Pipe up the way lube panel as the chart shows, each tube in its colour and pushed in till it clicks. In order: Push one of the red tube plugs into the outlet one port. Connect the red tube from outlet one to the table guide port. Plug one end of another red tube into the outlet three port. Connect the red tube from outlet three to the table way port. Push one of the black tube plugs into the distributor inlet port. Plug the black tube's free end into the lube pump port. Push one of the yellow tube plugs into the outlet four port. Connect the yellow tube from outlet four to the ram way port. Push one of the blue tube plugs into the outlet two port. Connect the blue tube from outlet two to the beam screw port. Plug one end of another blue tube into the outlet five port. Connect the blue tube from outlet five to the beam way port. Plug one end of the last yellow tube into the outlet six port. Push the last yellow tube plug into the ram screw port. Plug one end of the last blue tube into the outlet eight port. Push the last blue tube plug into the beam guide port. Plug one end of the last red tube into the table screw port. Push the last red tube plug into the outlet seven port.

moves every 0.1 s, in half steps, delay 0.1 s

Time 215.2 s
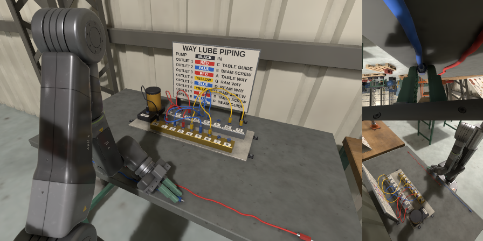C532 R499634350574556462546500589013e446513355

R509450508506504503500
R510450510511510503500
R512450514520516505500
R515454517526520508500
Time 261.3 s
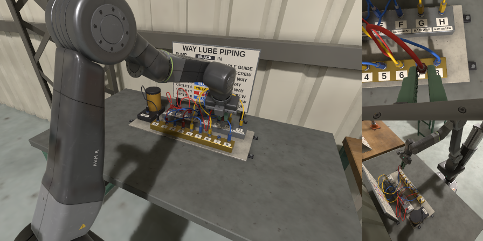C532 R543599414523586545590499456013e466506334

R496560518
R497568511
R499558507
R499542504
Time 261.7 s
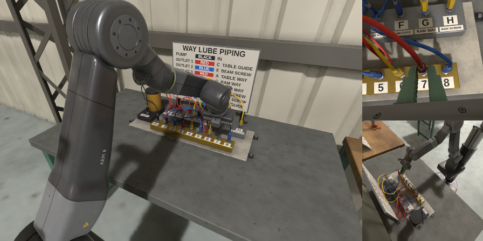C532 R543612418524584548589501455013e470510339

R497520500
hold
R499498499
hold
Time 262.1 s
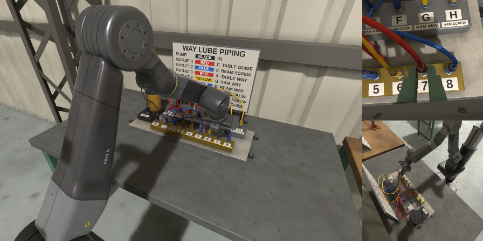C532 R543616419524584549589501455013e472512342

hold
R499502499
R499506499
R499508499
R499510499
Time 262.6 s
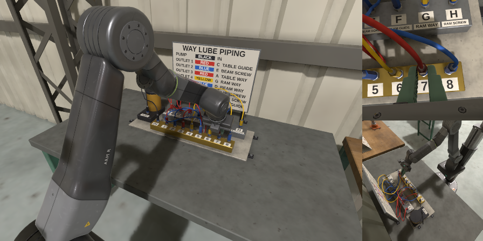C532 R543618419524584549589501455013e472512343

R499510499
R499510499
R499510499
R499512499
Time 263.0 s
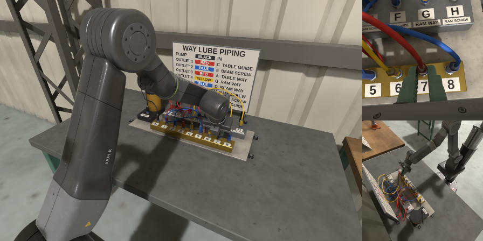C532 R543620419524584549589501455013e473513343

R499514499
R499514499
R499518499
R499522499
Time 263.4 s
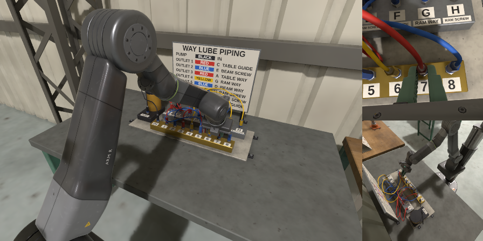C532 R543621419524583549589501455013e473513344

R499524499
R499522499
R500500500499500501500
hold
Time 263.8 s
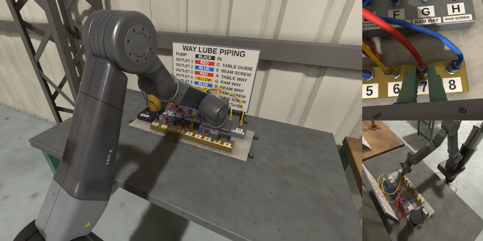C532 R543622419525583550589500455013e474514344

hold
hold
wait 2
R499496499497500500500
R499494499
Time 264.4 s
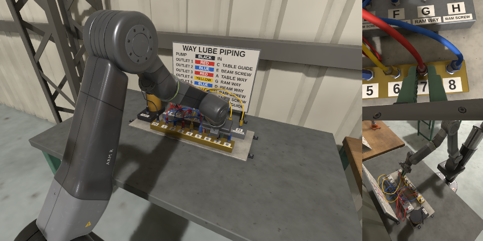C532 R543622419524584549589501455013e474514344

hold
hold
R499494499500500500511
hold
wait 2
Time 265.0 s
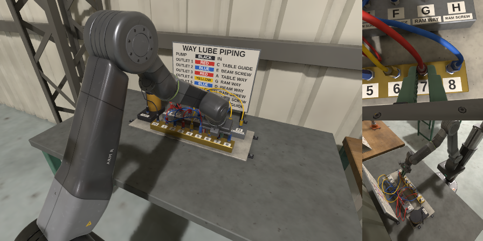C532 R543622419524584548589500455013e473514344

hold
hold
R496484493
R490458482
R488430475
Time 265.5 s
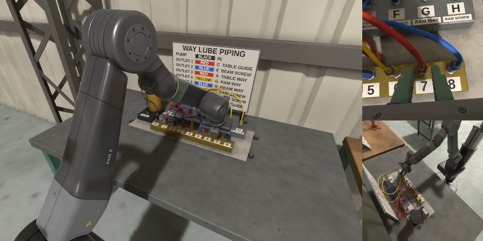C532 R542619418524584548589500455024e471511341

R489408476
R490396479
R487394479
R482404466
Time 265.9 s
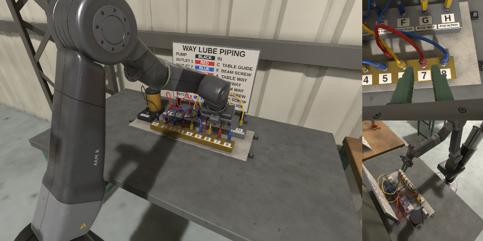C532 R540599413524584548589500455024e463504330

R473416447
R463434429500500500536
R457454415
R457472412
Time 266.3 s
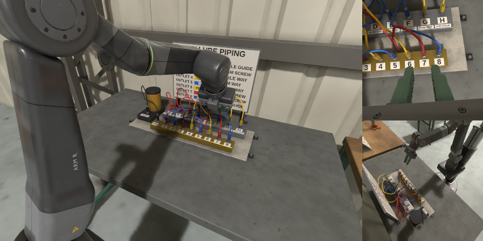C532 R535584403524584548589500455024e455500319

R455484416500500500500
R463492429
R472494446
R482498466
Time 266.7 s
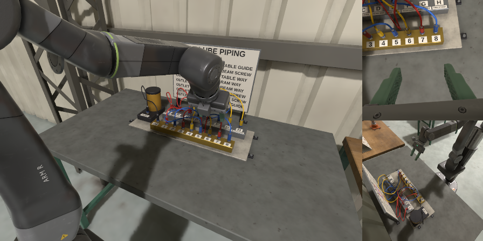C532 R526579385525584549589500455060e443496304

hold
hold
hold
hold
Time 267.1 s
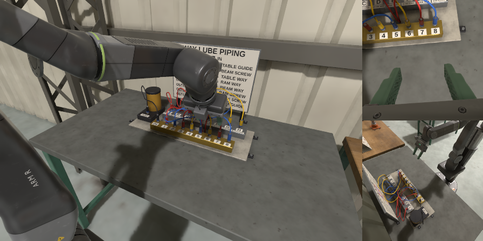C532 R524579381524584548589500455060e440496300

R499498499
hold
hold
R500500500
hold
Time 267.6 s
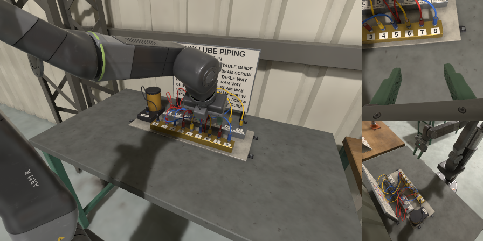C532 R524579381524584548589500455060e440496300

hold
hold
hold
hold
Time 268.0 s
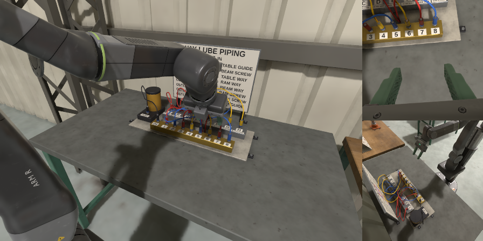C532 R524579381524584548589500455060e440496300

hold
hold
hold
hold
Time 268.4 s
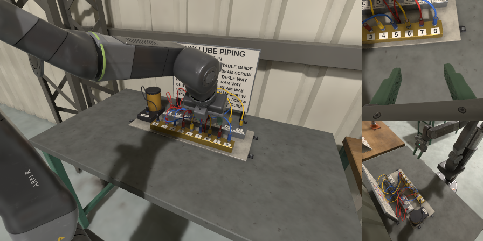C532 R524579381524584548589500455060e440496300

done
